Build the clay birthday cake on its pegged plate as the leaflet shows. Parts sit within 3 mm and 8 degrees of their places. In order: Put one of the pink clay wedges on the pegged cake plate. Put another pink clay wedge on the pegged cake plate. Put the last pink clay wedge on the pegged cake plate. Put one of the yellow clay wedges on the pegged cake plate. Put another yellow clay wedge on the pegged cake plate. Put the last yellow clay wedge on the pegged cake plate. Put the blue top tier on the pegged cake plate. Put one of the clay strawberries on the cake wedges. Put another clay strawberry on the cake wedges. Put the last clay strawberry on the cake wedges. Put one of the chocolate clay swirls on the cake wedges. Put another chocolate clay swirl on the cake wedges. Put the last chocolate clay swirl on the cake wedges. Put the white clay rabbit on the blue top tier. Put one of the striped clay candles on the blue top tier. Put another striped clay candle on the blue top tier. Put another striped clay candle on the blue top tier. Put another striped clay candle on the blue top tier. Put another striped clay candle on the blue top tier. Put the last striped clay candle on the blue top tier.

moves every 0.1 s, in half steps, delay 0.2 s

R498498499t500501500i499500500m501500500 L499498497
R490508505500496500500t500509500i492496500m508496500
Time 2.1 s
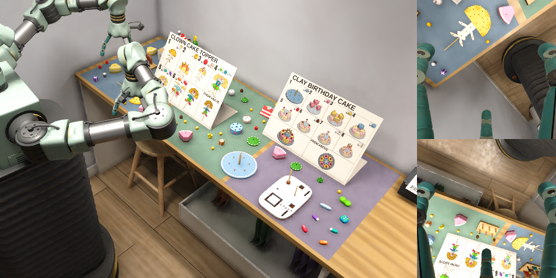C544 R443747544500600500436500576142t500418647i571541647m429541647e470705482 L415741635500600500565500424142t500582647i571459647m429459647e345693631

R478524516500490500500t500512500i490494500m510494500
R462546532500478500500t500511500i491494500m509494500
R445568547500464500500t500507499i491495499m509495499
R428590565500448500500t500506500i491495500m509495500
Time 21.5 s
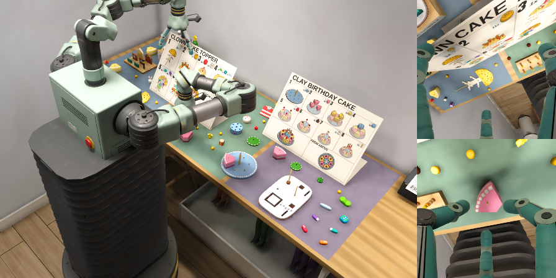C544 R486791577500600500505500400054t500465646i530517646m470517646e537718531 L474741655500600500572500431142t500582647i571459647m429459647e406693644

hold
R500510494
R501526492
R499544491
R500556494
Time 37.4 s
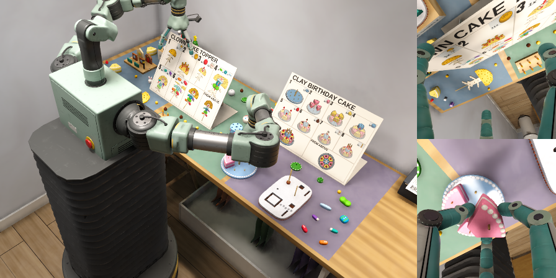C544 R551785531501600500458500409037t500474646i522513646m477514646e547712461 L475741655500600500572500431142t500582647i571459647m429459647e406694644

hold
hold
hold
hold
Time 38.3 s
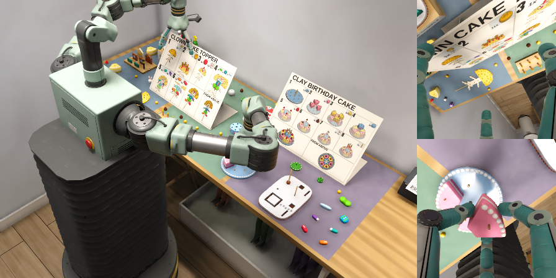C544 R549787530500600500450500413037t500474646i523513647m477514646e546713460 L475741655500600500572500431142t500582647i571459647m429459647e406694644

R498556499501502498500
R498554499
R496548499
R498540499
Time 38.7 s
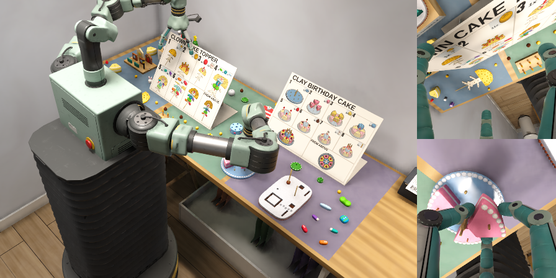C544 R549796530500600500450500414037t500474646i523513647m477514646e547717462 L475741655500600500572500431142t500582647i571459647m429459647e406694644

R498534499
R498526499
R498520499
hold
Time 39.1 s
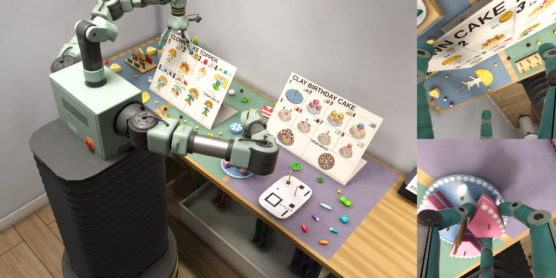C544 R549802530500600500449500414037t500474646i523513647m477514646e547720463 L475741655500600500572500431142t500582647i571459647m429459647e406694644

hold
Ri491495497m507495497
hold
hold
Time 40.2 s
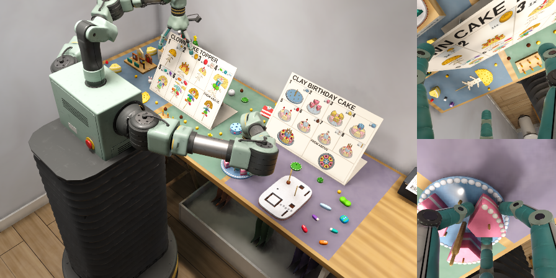C544 R549803529500600500449500414042t500471647i525514647m474515646e547721463 L475741655500600500572500431142t500582647i571459647m429459647e406694644

hold
hold
hold
hold
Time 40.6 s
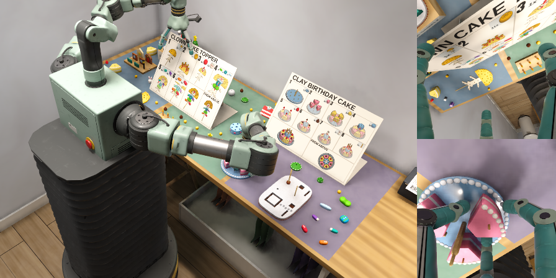C544 R549803529500600500449500414054t500465647i530517647m470518646e547721463 L475741655500600500572500431142t500582647i571459647m429459647e406694644

hold
R498480499 L477508505t500492500i493504500m507504500
R498460499 L456520511500498500500t500488500i489506500m511506500
R496428501 L425536522500488500500t500489500i490506500m510506500
R494400500 L401548533500474500500t500492500i491505500m509505500
R492366499500502500500 L379562547500454500500t500494500i490506500m510506500
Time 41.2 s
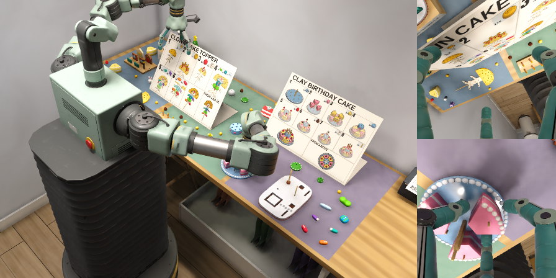C544 R549800529500600500449500414054t500465647i530517647m470518646e547719462 L471743656500600500573500432125t500571647i561465647m439465647e401695646

R487342494500506500500 L363572558500438500500t500495500i490506500m510506500
R478324489500510500500e490430480 L354580568500422500500t500494500i491506500m509505500
R465316480499514502500e487428481 L348582572500412500500t500493500i490506500m510506500
R452316474499516502500e484424478 L345582575500406500500t500492500i490506500m510506500
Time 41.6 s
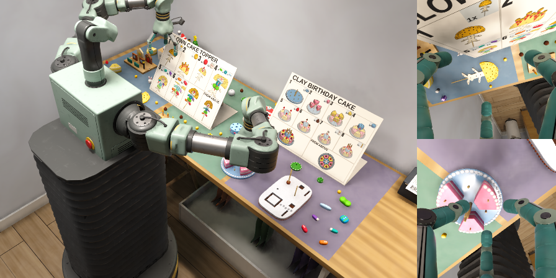C544 R548779529501600501448501415054t500465647i530517647m470518646e546711458 L452753664500600500589500454102t500563647i549472647m451471647e383703650

R439320467499518502500 L345580580500402500500t500492500i490505500m510506500
R432332463499516502500 L345578581500398500500t500491500i490506500m510506500
R431346460498516499500 L345576586500398500500t500491500i490506500m510506500
R435366462497512501500 L347578587500400500500t500492500i495503500m505503500
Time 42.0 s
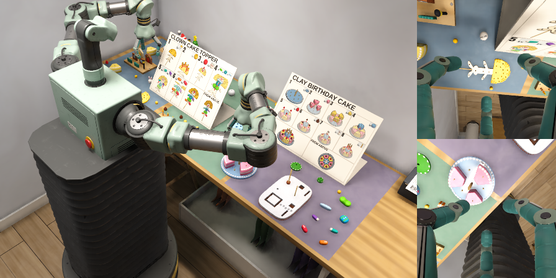C544 R541752525500600501441501420054t500465647i530517647m470518646e543701454 L430765675500600500600500501077t500552647i538478647m463478647e364712650

R442386466497510501500 L353578588500406500500t500488500i496502500m504502500
R451408471497508501500 L362578585502416501500t500488500
R461428479 L377576579502428501500t500495499i491505498m509505498
R473454485500504500500 L393568570502442501500t500497500i499500500m501501500
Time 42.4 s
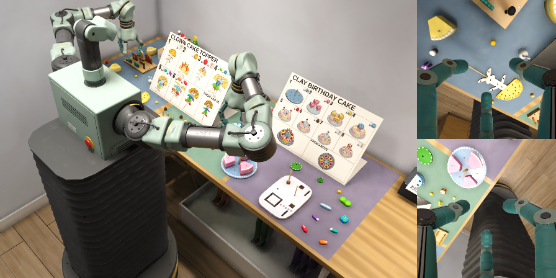C544 R532734520500600501436501423054t500465647i530517647m470518646e540693452 L408777689500600499587500549058t500539647i531482647m469482647e351718647

R486474491 L409562560502456501500t500498500
L427550550502472501500
L445540539502484501500
L465524524m499499500
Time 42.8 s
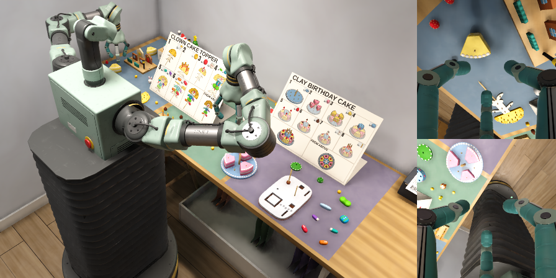C544 R528728518501600500435501424054t500465647i530517647m470518646e540691452 L393788699500600500571500570053t500535647i530483647m470483647e347723645

hold
hold
hold
hold
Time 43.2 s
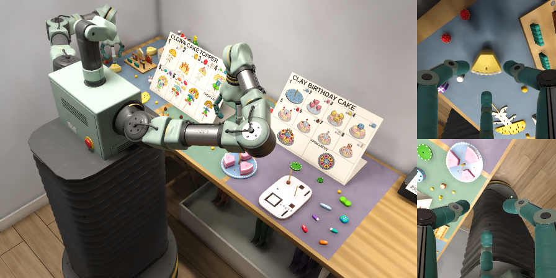C544 R529728518500600500435501424054t500465647i530517647m470518646e540691452 L389791702500600500569500572054t500535647i530482647m470482647e347724645

hold
hold
hold
R501498496 L499494496
R502498494
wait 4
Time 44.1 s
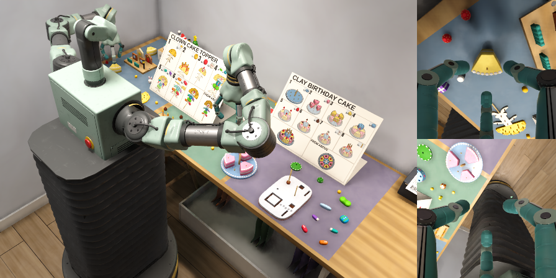C544 R529728518500600500435500424054t500465647i530517647m470518646e540691452 L389791702500600500569500572054t500535647i530482647m470482647e347724645

L500508494500502500500
L503522492
L504538489500504500500
L506548489500504500500
L505550491
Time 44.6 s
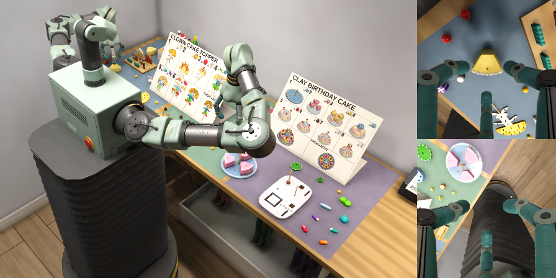C544 R529728518500600500435501424054t500465647i530517647m470518646e540691452 L389792701500600500569500572054t500535647i530482647m470482647e347725645

L502548494
L499540496
L499530497
L499520496
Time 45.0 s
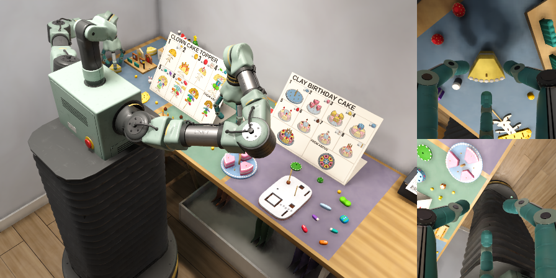C544 R529728518500600500435501424054t500465647i530517647m470518646e540691452 L389800700500600500571500571054t500535647i530482647m470482647e348728645

hold
hold
L501498498
hold
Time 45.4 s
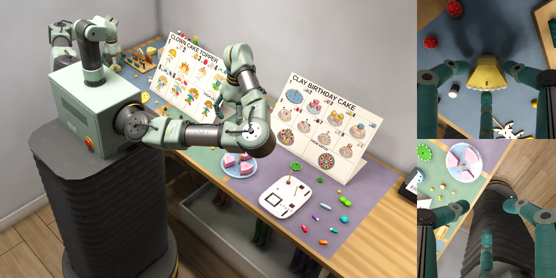C544 R529728518500600500435501424054t500465647i530517647m470518646e540691452 L389804700500600500570500571054t500535647i530482647m470482647e348729645

hold
Lt500495500i496503500m504502500
Li495503500m505503500
Lt500494500i495503500m505503500
Lt500494500i495503500m505503500
Lt500494500i495503500m505503500
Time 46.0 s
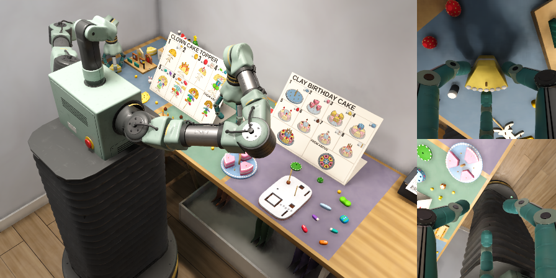C544 R529728518500600500435501424054t500465647i530517647m470518646e540691452 L389804700500600500571500571045t500531647i527485647m473484647e348729645

Lt500494500i495503500m505503500
Lt500497498i496503498m504502498
Lt500493497i490506496m509505496
Lt500489495i485509493m514508493
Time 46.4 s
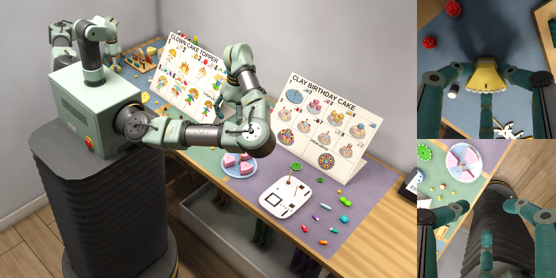C544 R529728518500600500435501424054t500465647i530517647m470518646e540691452 L389804700500600500571500571038t500526647i524486648m476486648e348729645

Lt500488496i485509493m514508494
hold
Lt500489496
hold
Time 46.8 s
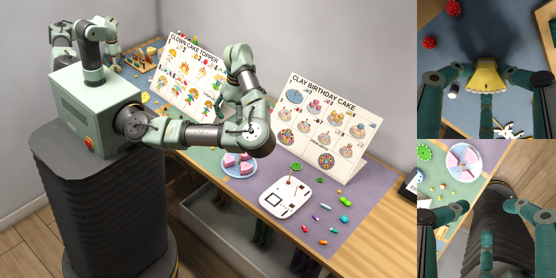C544 R529728518500600500435501424054t500465647i530517647m470518646e540691452 L389804700500600500571500571036t500526647i523487647m477487646e348729645

hold
L499478497
L499458496500502500500
L502430486500512500500
L508412469500528500500
L520412433500556500500
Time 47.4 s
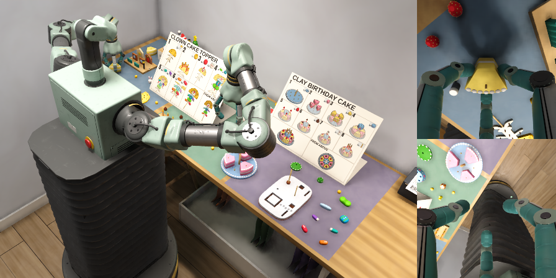C544 R529728518500600500435500424054t500465647i530517647m470518646e540691452 L389800700500600500571500570036t500526647i523487647m477487646e347727645

L530424396500580500500
L537448369500600500500
L539468357500610500500
L539484357498614499500
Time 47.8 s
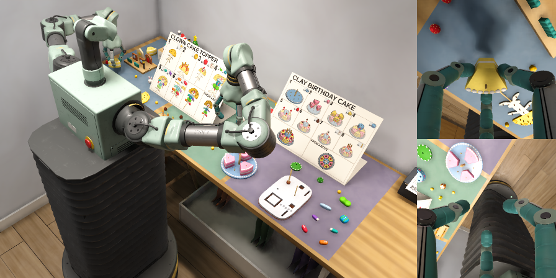C544 R529728518500600500435500424054t500465647i530517647m470518646e540691452 L393788689500600500590500543036t500526647i523487647m477487646e340722642

L540494359497616501500
L539498361497616501500
L539500361498616499500
L540500359498616499500
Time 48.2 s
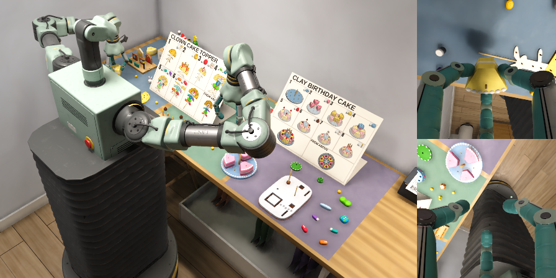C544 R529728518500600500435501424054t500465647i530517647m470518646e540691452 L399787668500600501599500486036t500526647i523487647m477487646e335721640

L541500358498612499500
L538502365498600499500
L534500377498584499500
L527500397498564499500
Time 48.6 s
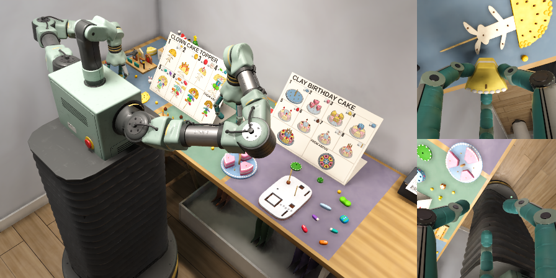C544 R529728518500600500435500424054t500465647i530517647m470518646e540691452 L406787648500600500575500434036t500526647i523487647m477487646e336721640

L521500418498548499500
L514500446
L506498468
L502498486500506500500
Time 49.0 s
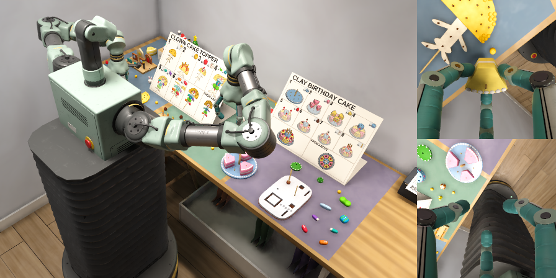C544 R529728518500600500435500424054t500465647i530517647m470518646e540691452 L409787634500600500552500415036t500526647i523487647m477487646e340722642

hold
hold
hold
hold
